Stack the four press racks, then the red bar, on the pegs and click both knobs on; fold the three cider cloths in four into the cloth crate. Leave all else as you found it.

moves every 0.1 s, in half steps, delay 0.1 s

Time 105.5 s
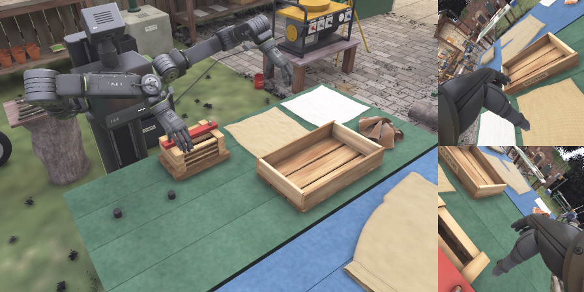C537 R462675484500600500575500434081t512490603i519589604m504589605r489571603l477579590e375613471 L548656546500600500425500567081t513510603i518411604m503410605r489410602l476412586e505643626

Rr502461456l505452465
Rl503475461
Rl501494475
Rl500501491
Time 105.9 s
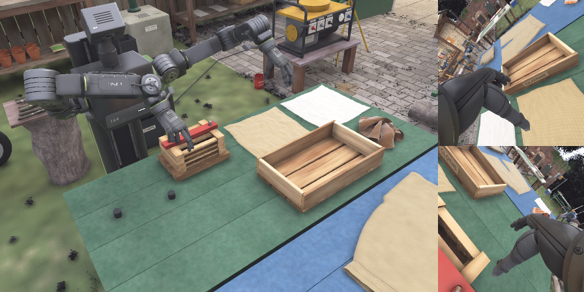C537 R462675484500600500575500434081t512490603i520589604m505589605r491533559l482532554e375613471 L548656546500600500425500567081t513510603i518411604m503410605r489410602l476412586e505643626

R496500498t500502501i500499501m500498500r500501496l500500496
R490506490500498500500t500506502i500496502m500497501
R483512479500496500500t500502501m500498500
R474524467500492498500t500504501i500498501e471516481
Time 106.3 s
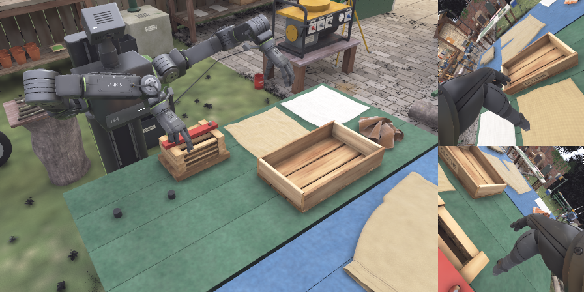C537 R461676482500600500576501435081t512493604i520585606m505587606r491533556l482533550e374614470 L548656546500600500425500567081t513510603i518411604m503410605r489410602l476412586e505643626

R468534458500490498500t500512502i500497501m500495500r500500498l501500499
R466544454500488500500t500501500i500499500m500498500r501500500l501500500
R468548456500488500500t500501500i500495500m500495500
R472554461498488500500t500499499i500494499m500496500r500500501l500500501
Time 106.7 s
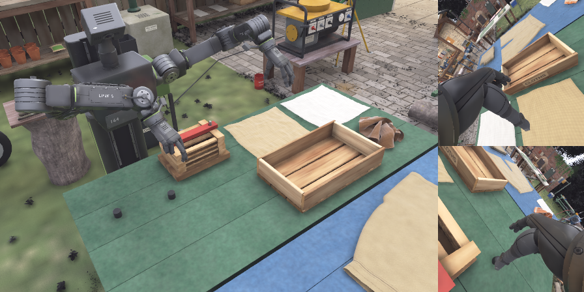C537 R456683475500600501580500440073t512497605i519581607m505584605r492533555l482532550e367618465 L547656546500600500425500567081t513510603i518411604m503410605r489410602l476412586e505643626

R476556463498488500500t500503500i500495499m500493500
R478560467500490500500t500508499m500495500
R481562471t500508499i501495499m500495500e489534479
R485562477t500507499i501498499m500495500e497530484
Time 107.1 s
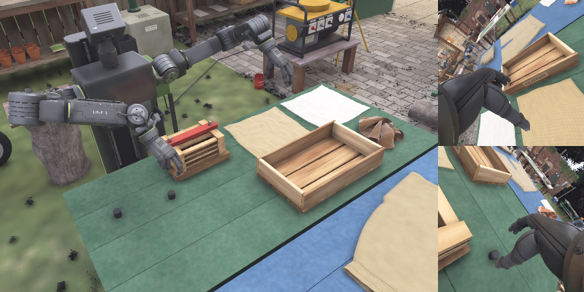C537 R452693469500600500583500445060t512504605i520575606m505577605r492533556l482533550e363625460 L548656546500600500425500567081t513510603i518411604m503410605r489410602l476412586e505643626

R489558481t500503500i500497500m500495500e503528486
R491548488t500503500i500497500m500495500
R492538492t500504500m500498500
R494522496t501516499i499492500m500494499r500501498l500501498
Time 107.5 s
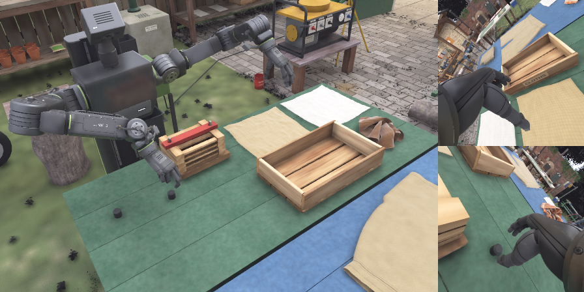C537 R451702466500600500584500445050t512508605i520571606m505572605r492533556l482533550e364629458 L548656546500600500425500567081t513510603i518411604m503410605r489410602l476412586e505643626

Rt500503500i500499500m500497500r500501500l500501500
Rt500497500m500499500
Rr500500501l500500501
hold
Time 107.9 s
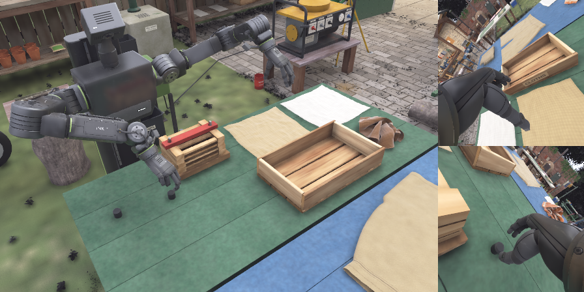C537 R451703466500600500584500445046t513511605i520569606m505569605r492534556l482533550e364630458 L548656546500600500425500567081t513510603i518411604m503410605r489410602l476412586e505643626

hold
R498498500500494500500
R498500500500486500500
R498502500500476500500
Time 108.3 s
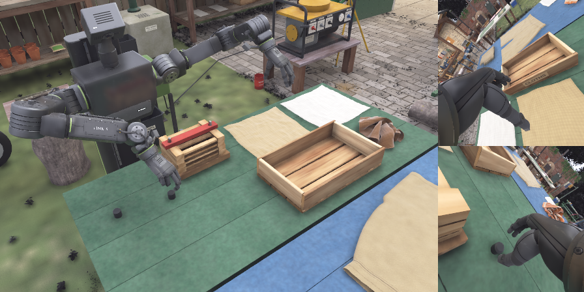C537 R451703466500600500585500448048t512509605i520569606m505570605r492534556l482533550e363630458 L548656546500600500425500567081t513510603i518411604m503410605r489410602l476412586e505643626

R496504500500470500500
R496506500500466498500
R496508500500466498500e488506497
R498512500500464498500e492504498
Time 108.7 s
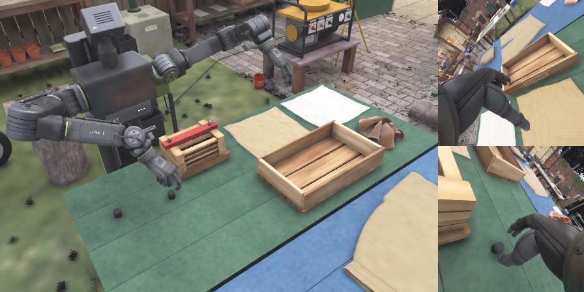C537 R451705466500600500594500465048t512509605i520569606m505570605r492534556l482533550e361632457 L548656546500600500425500567081t513510603i518411604m503410605r489410602l476412586e505643626

R498512498500466500500
R498518500500470500500
R498522500500476500500
R498530500
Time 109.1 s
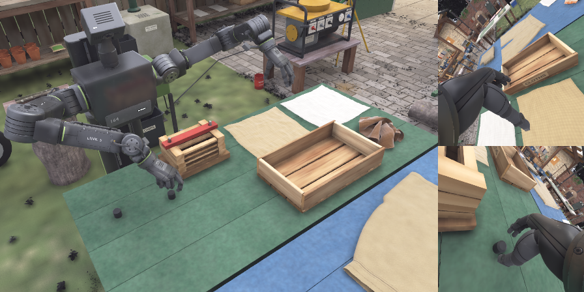C537 R451708465500600500599500483048t512509605i520569606m505570605r492534556l482533550e360633457 L548656546500600500425500567081t513510603i518411604m503410605r489410602l476412586e505643626

R496534500
R496532502
R496522502
R498514502
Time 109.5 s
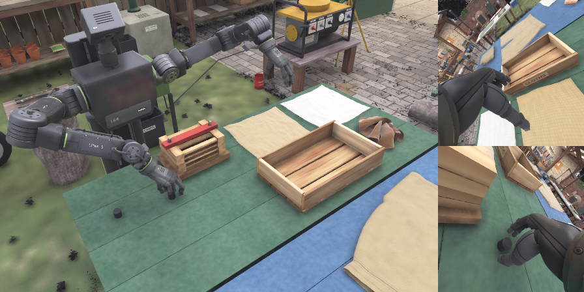C537 R451713465500600500599500485048t512509605i520569606m505570605r492534556l482533550e361636456 L548656546500600500425500567081t513510603i518411604m503410605r489410602l476412586e505643626

R498508500
hold
hold
hold
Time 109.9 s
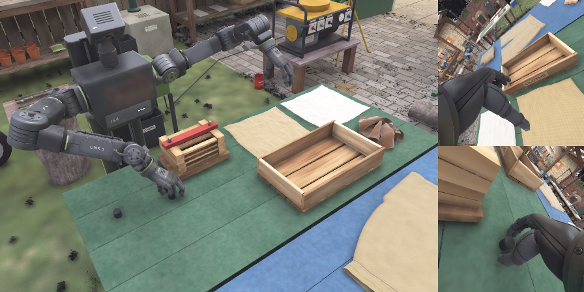C537 R451714465500600500599500485048t512509605i520569606m505570605r492534556l482533550e361637455 L548656546500600500425500567081t513510603i518411604m503410605r489410602l476412586e505643626

Rt500504500i500498500m500497500
Rt500509500i500492500m500492500
Rt500513500i500488500m500488500
Rt500512500i500488500m500488500
Rt500511500i500487500m500488500
Rt500510500m500489500
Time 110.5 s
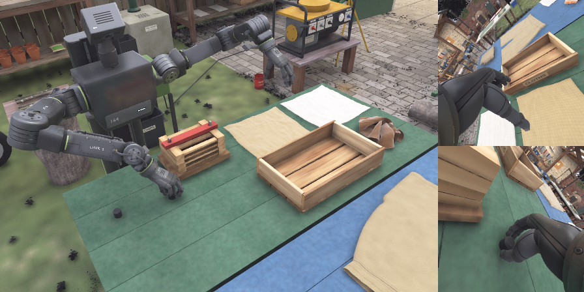C537 R451714465500600500599500485023t513521605i520557606m505557605r492534556l482533550e361637455 L548656546500600500425500567081t513510603i518411604m503410605r489410602l476412586e505643626

Rt500500499i500498499m500499499
Rt502521492i498491496m500492495r500500499l501500499
Rt506539479i497482492m499483490r500500497l501500498
Rt508548467i496475488m499476486
